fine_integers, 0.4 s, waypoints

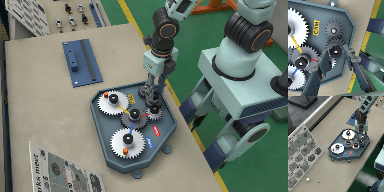R 298 -32 101, 0 -1 -100, -91 -42 0, 40. Base. Camera 605 551 828, -27 -60 -75, -94 34 7
29845,-3170,10139,26389,-16926,26,4019,0,0,0

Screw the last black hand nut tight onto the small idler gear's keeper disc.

29846,-3165,10141,26404,-16933,49,1922,3,1,0
